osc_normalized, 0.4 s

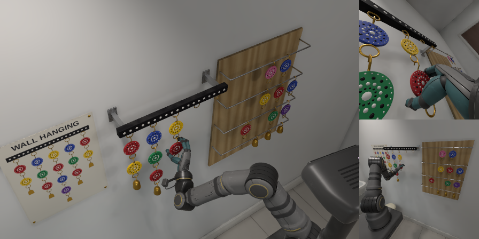R 576 165 1154, 100 1 -1, 1 -78 63, 48, tips 12 8 105, 18 70 106, 3 68 105. Base. Camera -203 653 2167, 60 -40 -69, -55 -84 1

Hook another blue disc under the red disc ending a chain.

[-0.296, -0.162, 0.010, 0.016, 0.005, 0.002, -0.79, 0.003, -0.031, 0.000, 0.000, 0.045, 0.001, 0.000, 0.047, 0.000, 0.000, 0.000, 0.000]
